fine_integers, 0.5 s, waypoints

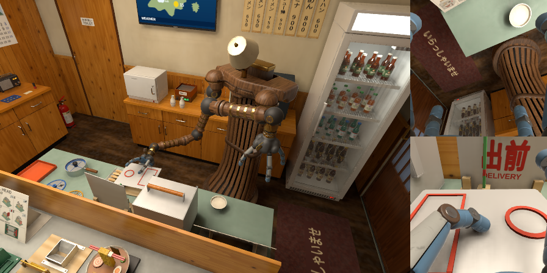R 839 -231 112, 82 56 -9, 35 -62 -71, 6, tips 0 9 159, 110 0 179, -3 35 190, -33 5 190. L 486 520 543, -1 0 -100, 77 -64 0, 195, tips 0 110 179, 110 0 179, 0 -110 179, -110 0 179. Base. Camera 1279 912 1319, -56 -58 -60, -74 68 3
83927,-23109,11167,-18300,1742,-12935,613,0,943,15912,10975,8,17887,-267,3516,19027,-3337,528,18972,48561,51953,54263,-28447,-13322,118,19540,0,10967,17887,10971,-5,17885,-2,-10979,17881,-10982,-1,17880,0,0,0

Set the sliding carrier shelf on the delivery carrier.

80611,-24995,13678,-18289,1718,-12943,0,0,1973,14877,10936,9,17854,-38,3220,18928,-3161,360,18938,48478,51951,54295,-28453,-13324,113,19540,0,10967,17887,10971,-5,17885,-2,-10979,17881,-10983,-1,17879,11,1,2
